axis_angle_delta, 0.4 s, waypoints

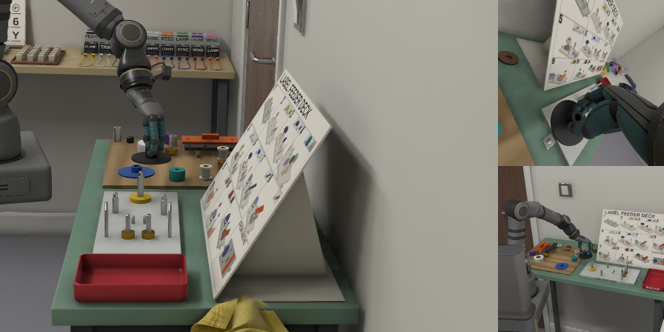R 338 -277 101, 0 0 -100, 9 -100 0, 17, tips 13 23 104, 20 53 105, 6 54 105. Base. Camera -42 -1750 541, 35 89 -29, 93 -35 5

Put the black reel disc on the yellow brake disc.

position: -3.0 -3.7 -0.5; rotation: -0.85 0.47 -0.25 0.3; gripper: 0.2; thumb: 0.1 1.0 -0.2; index: -0.1 -0.5 -0.1; middle: 0.0 -0.4 -0.2
base: 0.0 0.0 0.0
